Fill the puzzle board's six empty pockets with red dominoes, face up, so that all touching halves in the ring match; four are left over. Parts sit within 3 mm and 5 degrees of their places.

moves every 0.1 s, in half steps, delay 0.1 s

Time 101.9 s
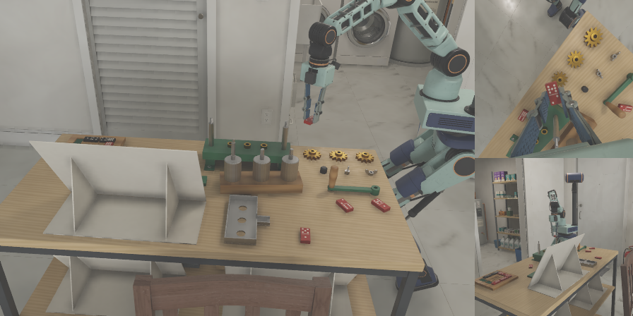C531 R566660592500600500576500435026e640566637

B562483499
B564483499
B561483499
B556484499
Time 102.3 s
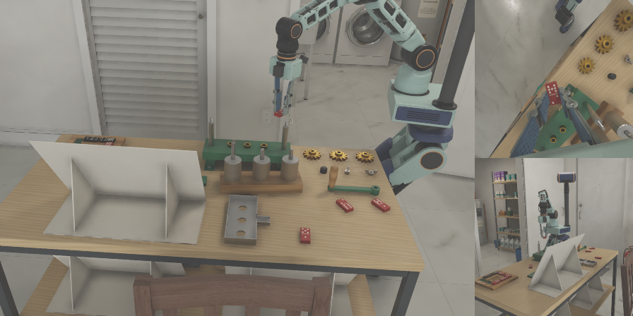C531 R541661606500600500575500434026e615566651

B550486499
B543489499
B533491500
R501498499 B523494500
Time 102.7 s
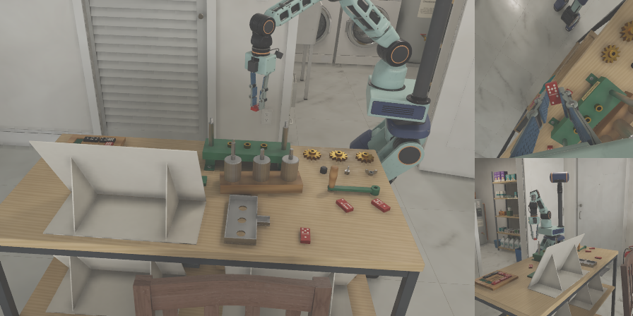C531 R522661617500600500575500434026e595566663

B512497500
B505499500
R501498499501500501500 B505500502
B512501503
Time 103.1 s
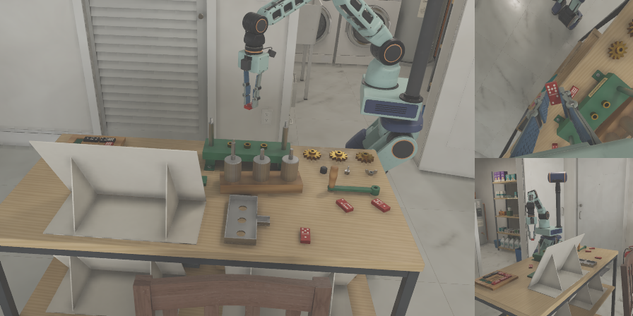C531 R517660619500600500575500434026e588566666

R499502501 B521501505
B528500507
B533500509
B538501510
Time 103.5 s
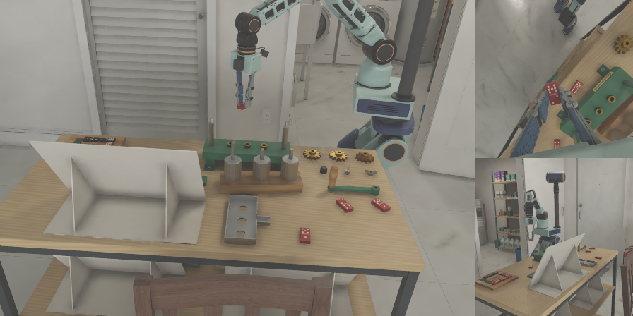C531 R509661619500600500577501436026e581566666

B544501512
B550501514
B554501514
B559501515
